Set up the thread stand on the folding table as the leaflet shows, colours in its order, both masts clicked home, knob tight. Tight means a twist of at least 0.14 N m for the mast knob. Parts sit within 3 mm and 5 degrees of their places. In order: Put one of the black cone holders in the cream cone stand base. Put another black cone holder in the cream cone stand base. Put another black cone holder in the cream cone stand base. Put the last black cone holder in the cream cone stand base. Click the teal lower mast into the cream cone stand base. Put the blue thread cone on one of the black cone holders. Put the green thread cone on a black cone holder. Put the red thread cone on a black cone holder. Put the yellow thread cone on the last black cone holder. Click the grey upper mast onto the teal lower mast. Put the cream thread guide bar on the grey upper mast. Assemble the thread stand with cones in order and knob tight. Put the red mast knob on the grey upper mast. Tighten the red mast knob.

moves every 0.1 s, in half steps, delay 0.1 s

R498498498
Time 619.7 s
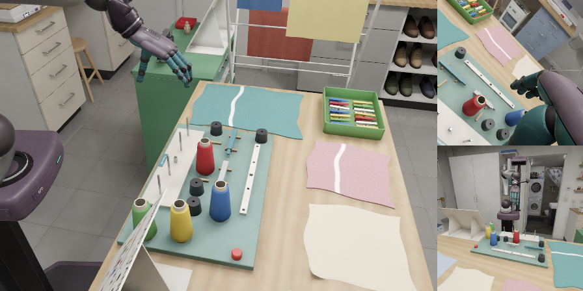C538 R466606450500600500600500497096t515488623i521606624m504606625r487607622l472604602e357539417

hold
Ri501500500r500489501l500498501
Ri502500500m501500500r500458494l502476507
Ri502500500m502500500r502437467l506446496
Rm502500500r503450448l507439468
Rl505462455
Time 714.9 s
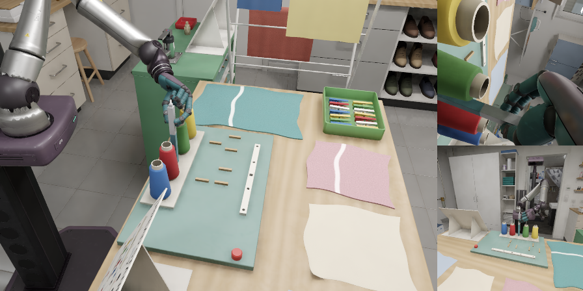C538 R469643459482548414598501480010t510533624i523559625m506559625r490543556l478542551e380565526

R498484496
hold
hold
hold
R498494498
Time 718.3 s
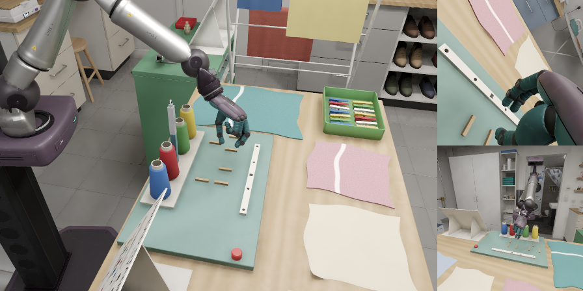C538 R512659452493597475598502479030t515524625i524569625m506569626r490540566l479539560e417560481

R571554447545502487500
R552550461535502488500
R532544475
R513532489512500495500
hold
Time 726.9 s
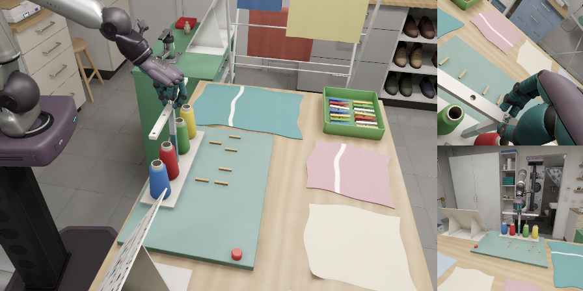C538 R468627457501600501598500482014t515531625i524560625m506560626r490543556l478541551e360539467

Rt500499500i500501500m500501500r500499500
Rt500497500i501503500m500503500r500499500
Rt500495500i501505500m500505500
Rt500493500i500508500m500509500r500500503l500500503
Rt500496500m500507500r500499503l500499503
Rm500503500r500499507l501498506
hold
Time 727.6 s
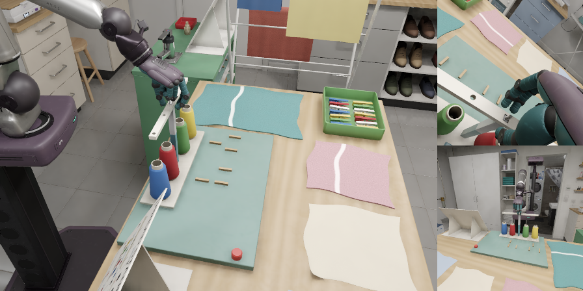C538 R468627457500600501598500482030t515524625i524569625m506569626r490541559l478541554e360539467

Rl500500503
R500496498r500500502l500500502
R500482498r500500502
R500460496r500500502
R505430487l501500501
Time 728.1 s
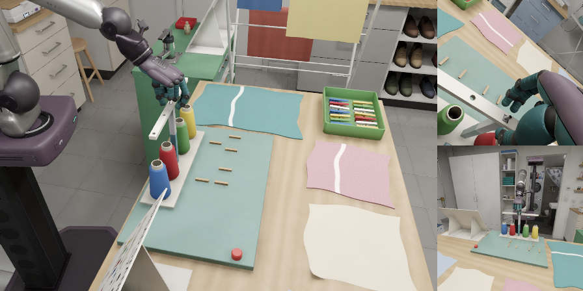C538 R468626457500600501598500482030t515524625i524569625m506569625r490540565l478539559e360539467

R511410473500502498500
R529424445500504500500
R542454417500508500500
R554492396500510500500
R559518388500510500500
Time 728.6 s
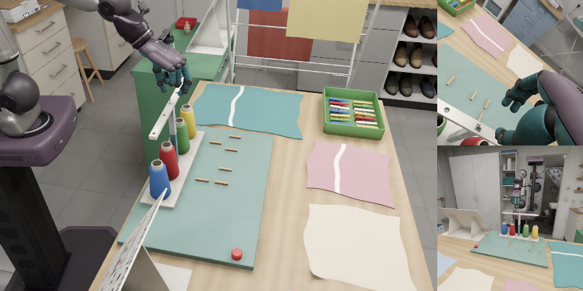C538 R473613448501600501598500479030t515524625i524569625m506569625r490540566l479539559e363539467

R556532394500510500500
R547538407498508500500
R532540435
R516536462
R506526483500502498500
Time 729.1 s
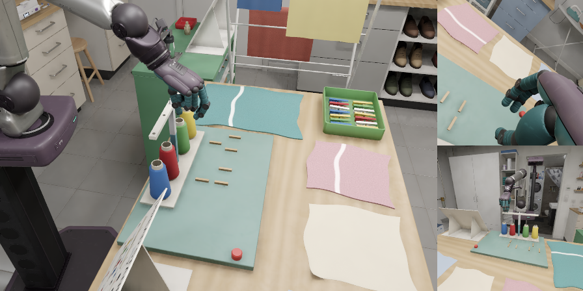C538 R483619430500600500597500474030t515524625i524569625m506569625r490540566l479539559e378540464

hold
hold
hold
hold
hold
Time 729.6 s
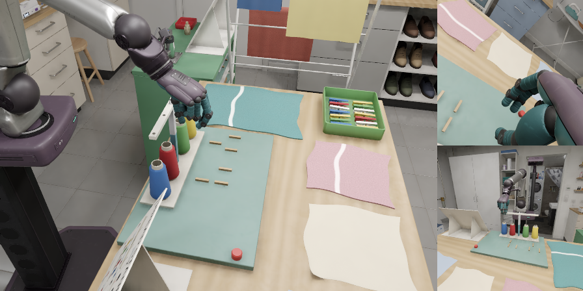C538 R484622429501600500596499473030t515524625i524569625m506569625r490540566l479539559e379540464

hold
hold
R496498500
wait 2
Ri499501501
Rt500492501i498511502m499492494
Rt500479501i497523501m499481478
Rt500469499i496530499m500476460
Rt500472497i494525496m500485460
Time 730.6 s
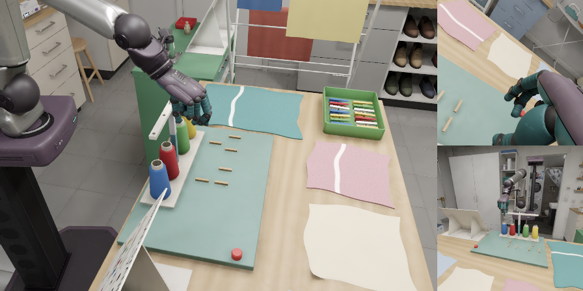C538 R483622429501600500596499473051t515505626i521592627m505548602r490540566l479539559e378540464

Rm501496474
Ri496504498m501500489
Rm500500496
hold
R499502494t500501500i499503499m500500499
R505508487i500503499
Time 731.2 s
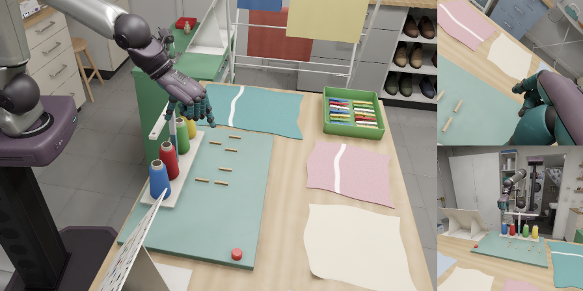C538 R483622429501600500596499473070t515488623i515602625m506544575r490540566l479539559e378540464

R512520475500502500500t500503501i499500500
R518532462500504500500i500498501
R523540451500506500500t500505501i500495501
R526546443t500508501i500496501m500500499
R528548441500506500500t500505500i500497500m500499500
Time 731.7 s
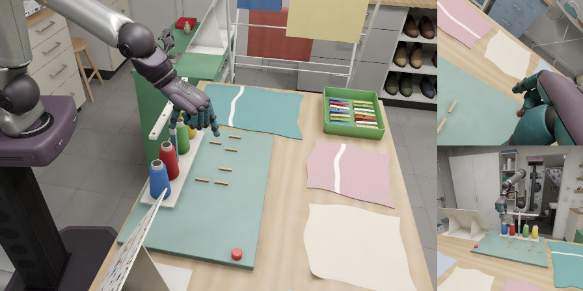C538 R487627423500600500596500471063t515493624i515600625m506544574r490540566l479539559e386542461

R528548441t500503501i500495501m500500499
R528548441500506500500t500508501i500489501m500500497r500500498l500500498
R528548441t500501500i500499500m500501500r500499500l500499500
R528548441500506500500t500505500i500498500m500499500r500500499l500500499
R528550443500506500500t500499499i500501499m500500502r500500501l500500501
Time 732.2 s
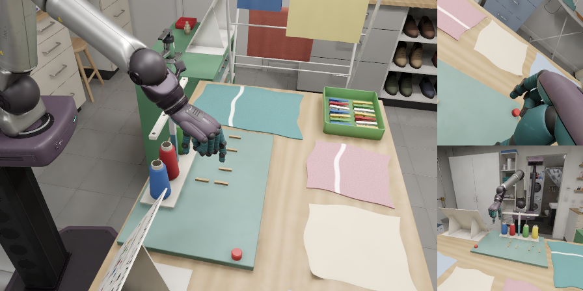C538 R493637411500600500595500468052t515501625i515593626m506544573r490540565l479539559e397547455

R528548443t500501499
R528548443500506498500t500501499i500498499r500500501
R528548443500506498500t500503500i500496500
R528548441t500505500i500495500
R528550443500506500500t500505500i500495500
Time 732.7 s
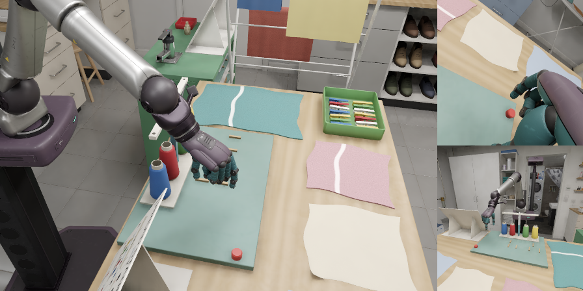C538 R499647400500600501593500464048t515504624i515589625m506544574r490540566l478539559e407554447

R528548441498506500500t500504500i500496500
R528548443498506500500t500504500i500495500
R526548443498506500500t500504500i500495500
R526548443500506500500t500509500i500495500
R528548443t500504500i500495500
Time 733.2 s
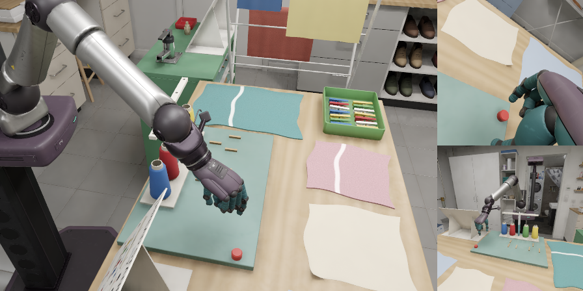C538 R505656388499600500592501461037t515510624i515581625m506544574r490540566l478539559e415563439

R526548443500506498500t500504500i500495500
R525548447t500503500i500495500
R522548458i500496500
R515546470t500504500
R509538485500502500500t500501500i500498500
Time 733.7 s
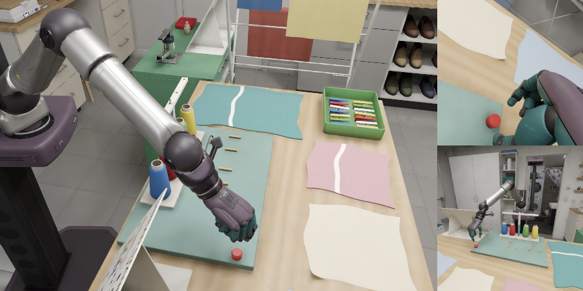C538 R510666378500600500591501458027t515517625i515574625m506544574r490540566l478539559e422573432

R501524494t500507499i500492499m500500499r500500499l500500499
Rt500503500i500497500m500499500r501500500l501500500
R498502500t500501500i500501500m500500501r500500501
Rm500500501r500500501l500500501
hold
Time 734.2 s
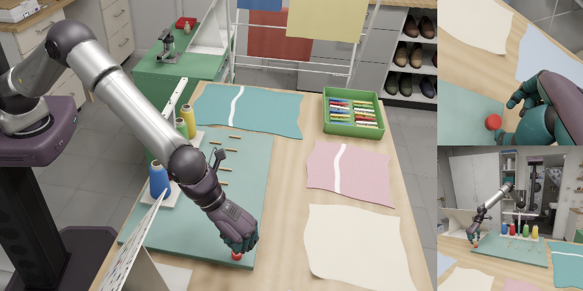C538 R511671376499600500591501458021t515521624i515572625m506543574r490540566l479539559e423575431

hold
hold
R498510502
R498524504498500498500
R498536504
R498540502
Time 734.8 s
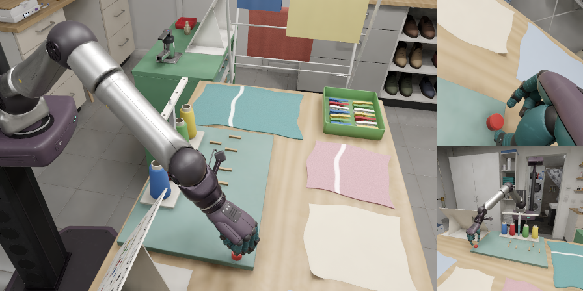C538 R511674377500600500591500458023t515520624i515573625m506543574r490540566l478539560e423577430

R498534500
R498528500
hold
hold
hold
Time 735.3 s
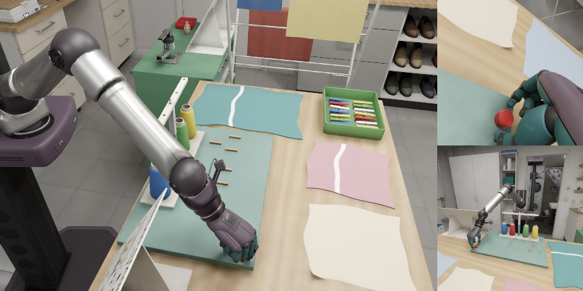C538 R511679376500600500590500457023t515520624i515573625m506543574r490540566l478539560e425579429

Rt500505500i500494500
Ri500490500
Rt500505500i500495500
Rt500504500i500495500
Rt500504500
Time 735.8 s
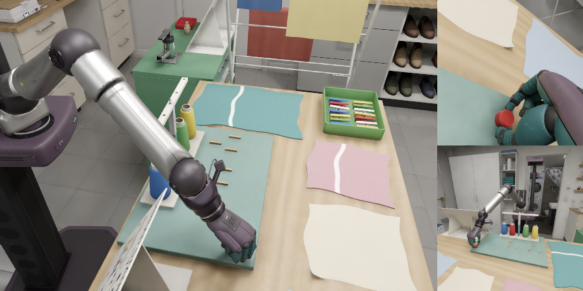C538 R511679376500600500591500457013t515526624i515566626m506543574r490540566l478539560e425579429

Rt500504500
Rt500503499i500496499
Rt500509498i501489497m500500497r500500497l501500498
Rt501515495i503483494
Rt501516495i503483494m500500497r500500497l501500497
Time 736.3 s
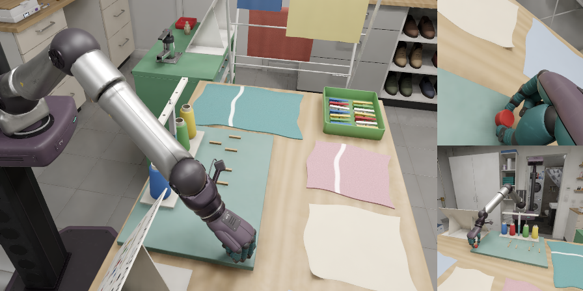C538 R511679376500600499591500457010t515528624i515563625m506543572r490540564l479539558e425579429

R498496500t502518495i503483494m500500497r500500497l501500497
R498480502t501518495m500500497r500500497
R496456504m500500497r500500497l500500498
R488424519m500500497r500500497l500500498
R478402536500498500500
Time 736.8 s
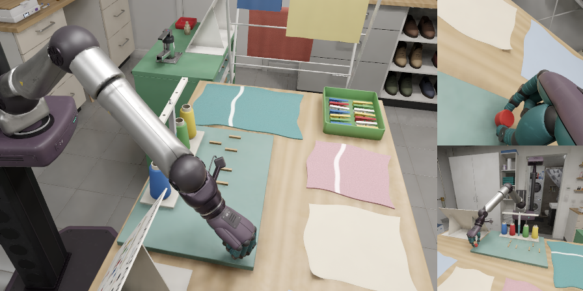C538 R511674377500600499591500458010t515528624i516562625m506544568r490540560l479539554e423576431

R464396562500496500500t502518495m500500497r500501497l500501498
R452404585500494500500
R444414602500492500500i502484495m500500497l500501498
R440420608500490500500
R439422611500490502500m500501498r499501499l500501499
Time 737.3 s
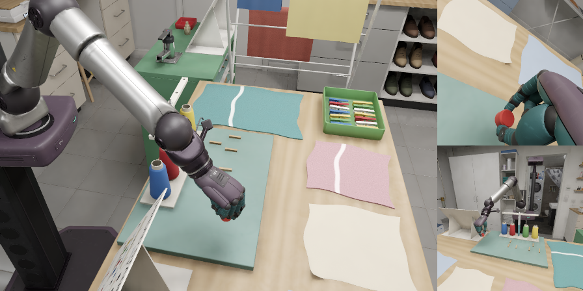C538 R503655393501600499592499461010t515529624i515563625m507544564r491541557l479540552e412559443

R439424611502490502500
R439424611502492502500
R438424609500492502500t502516495r500502499
R439424611500492502500
R439424611500490500500
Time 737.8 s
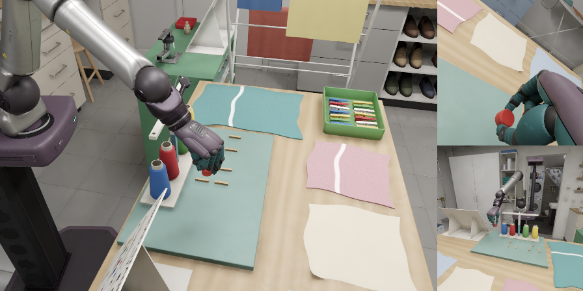C538 R491640415500600499594499467010t516529624i515563625m507545563r490543556l478541551e395546457

R438424609500490500500
R436424609502490500500
R438424609502492502500
R438424609500492502500
R438424609500492502500
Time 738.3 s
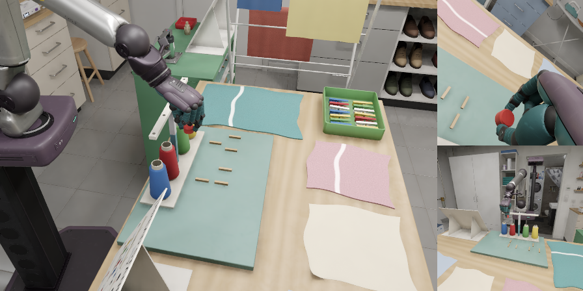C538 R479625437501600499596499473010t516529624i515563625m507545563r490543556l478541551e374539466

R438426607500490502500
R442444600
R448466588500492500500
R464496562
R479518534
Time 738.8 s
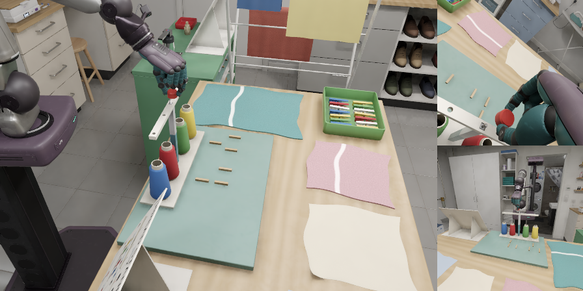C538 R469616456501600499597499478010t516529624i515563625m507545563r490543556l478541551e357539467

R491522513
hold
hold
hold
hold
hold
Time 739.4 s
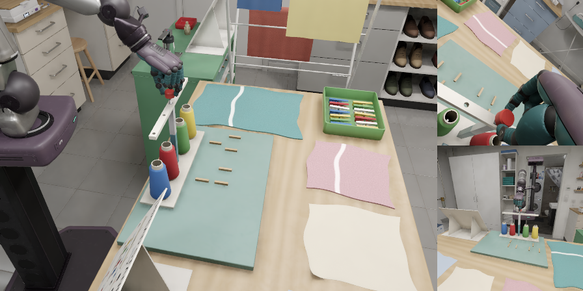C538 R468619458500600499598499478010t516529624i515563625m507545563r490543556l478541551e357539467

hold
R500500498
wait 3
R498502496502500498500
R498504496502500496500
R498508496t501515496l500501500
R498508498500500498500
R500510498
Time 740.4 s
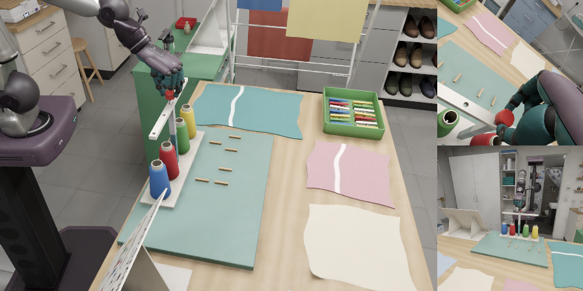C538 R468620457502600500598498478010t516529624i515563625m507545563r490543556l478542551e357539467

R500510498
R498510498
R498510498i502484495
R498510498t500515496
R498510500
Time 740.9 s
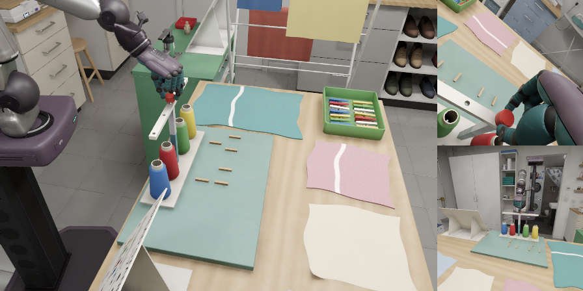C538 R468622457502600499598498478010t516528624i515563625m507545563r490543556l478542551e357539467

R498510500t500514496i502485495
R498508500
Rt501513497i502486496
hold
Rt501514496
Rt501513496
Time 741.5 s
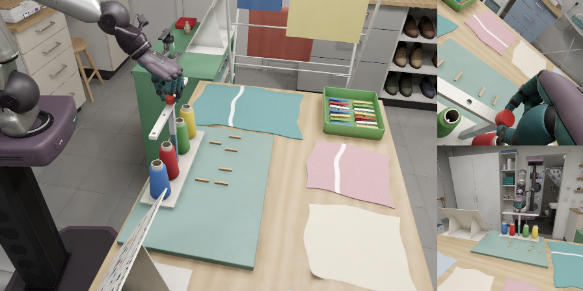C538 R468623457502600499598498478010t515528624i515563626m507545563r490543556l478542551e358539467

hold
Rt501514496i502487496m500500501
Rt500501499i500499499m500500502r500499501l500500501
Rt499495500i500505500m500500503r500499502l500499502
Rt496496500i504504500r500499503
Rt490499500i509501500m500500502l501499502
Rt486504500i513495500m500500502r500500502l501500502
Rt487507500i512493500
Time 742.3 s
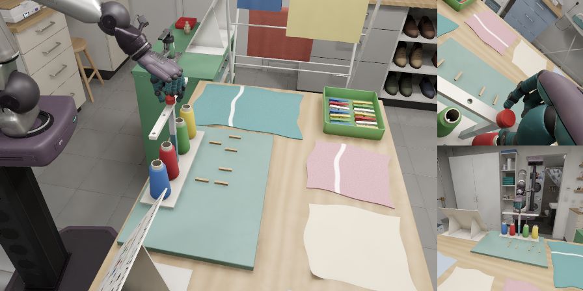C538 R468624457502600499598498478014t505526624i524566626m507545566r490542559l478541554e358539467

Rt495509500i506492499m500500502r500500501
Rt505512500i498489498r500500501l500500501
Rt511514499i493486496
Rt514510500i493488497r500500501
Rt513509499
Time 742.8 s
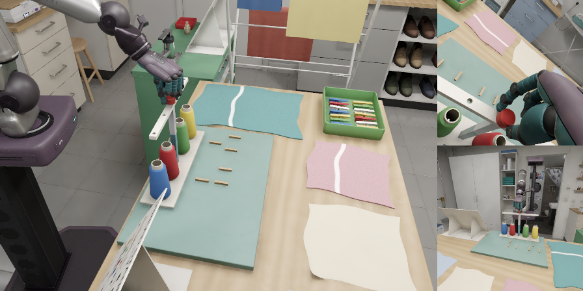C538 R468623457502600499598498478002t502534625i528557625m507545568r490542561l478541555e358539467

R500500498i494489496m500500501
Rt512511497i493489495
Rt512512496l500500501
Rt513513496i494488495
Rt513515495i495487494
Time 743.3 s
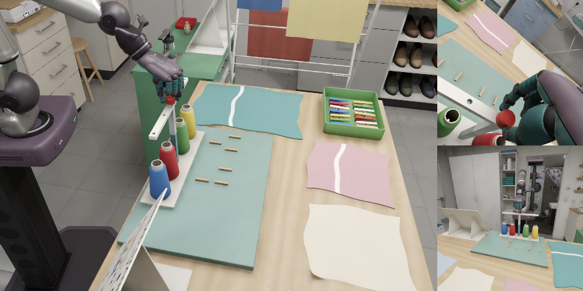C538 R468623457502600499598498478008t508529625i523560626m507545569r490542561l478541556e358539467

R498500498i495487494
Rt510517495
Rt502500499i496501500r500500501
Rt500498499i498503500
Rt499496499i499505500
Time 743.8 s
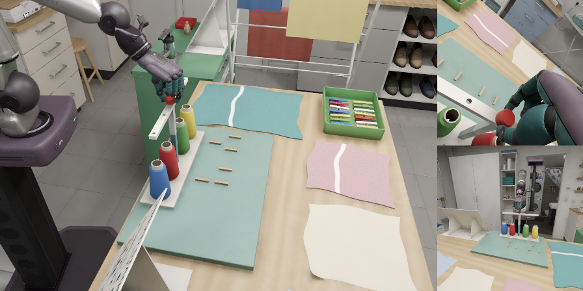C538 R468624457502600499598498478013t514527624i515564626m507545569r490542562l478541556e358539467

Rt498497500i502503500
Rt493499500i507501500
Rt488503500i512497500
Rt486507500i513493500
Rt491508500i508492500
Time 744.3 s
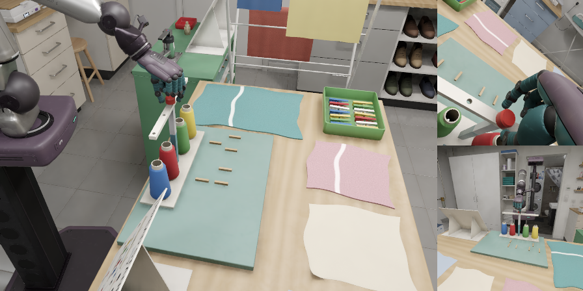C538 R468623457502600499598498478013t502527624i527564626m507545569r490542562l478541556e358539467

Rt500511500i500490499
Rt509514499i494487497
Rt512515498i492486495
Rt514509499i494489496
hold
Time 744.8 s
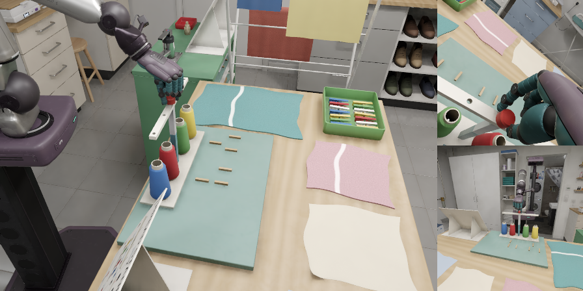C538 R468623457502600499598498478002t501534624i527558626m507545569r490542562l478541556e358539467

Rt514509498i495489495
Rt514511497i494488495
Rt513512496i493488494
Rt513513495i494487494
Rt512515495i495486494
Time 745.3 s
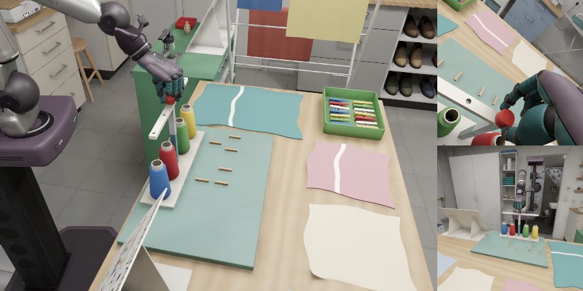C538 R468624457502600499598498478009t509529625i521562626m507545569r490542562l478541556e358539467

hold
Ri498485495
Rt502499500i498502500
Rt500496499i499505500
hold
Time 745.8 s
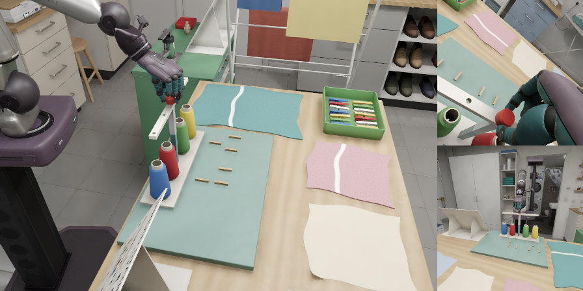C538 R468624457502600499598498478013t515526625i515565626m507545569r490542562l478541556e358539467

Rt495498500i505502500
Rt489501500i510498500
Rt486506500i514495500
Rt488507500i511493500
Rt496509500i504492499
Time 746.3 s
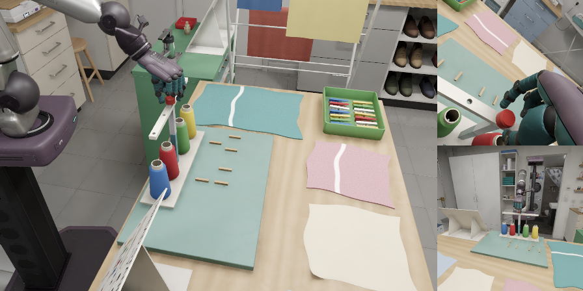C538 R468623457502600499598498478010t500529624i530563626m507545569r490542562l478541556e358539467

Rt506512499i496488497
Rt512515498i492485495
Rt513509499i493489496
Rt513509499
Rt513509499i494489496
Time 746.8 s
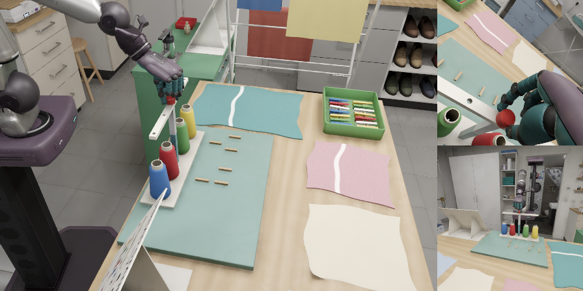C538 R468623457502600499598498478004t503532625i527558625m507545569r490542562l478541556e358539467

Rt512511497
Rt513512496i494488495
Ri494488495
Rt512515495i494487494
Rt511516495i496486495
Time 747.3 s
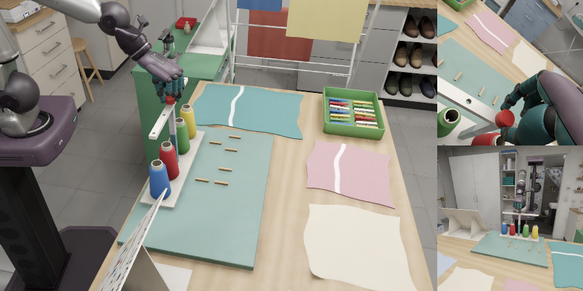C538 R468623457502600499598498478009t510529625i520562626m507545569r490542562l478541556e358539467

Ri498486495
Rt502500500i497501500
Rt500497500i498504500
Rt500496500i499505500
Rt498497499i503503499
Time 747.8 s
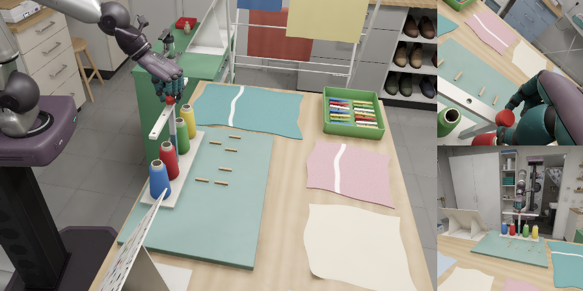C538 R468624457502600499598498478015t514525625i515566626m507545569r490542562l478541556e358539467

Rt492500500i508500500
Rt487504500i513496500
Rt487507500i513493500
Rt493509499i507492499
Rt502511499i499490498
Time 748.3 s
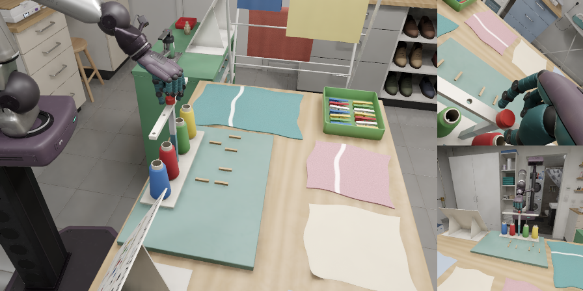C538 R468623457502600499598498478007t499530624i531561625m507545569r490542562l478541556e358539467

Rt510514499i493486497
Rt512514498i492486496
Rt513509499i493489496
hold
Rt513510498i494489495
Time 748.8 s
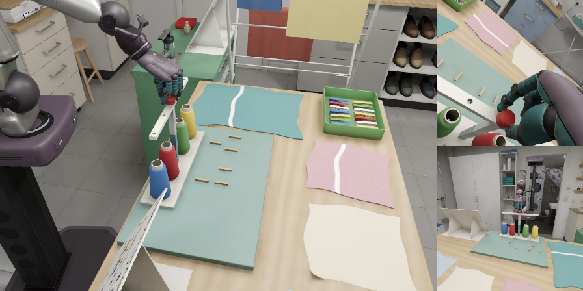C538 R468623457502600499598498478004t503532625i527558626m507545569r490542562l478541556e358539467

Rt513512497i494489495
Rt513513496i494488495
Rt513514495i495487494
Ri495486495
Rt510517495
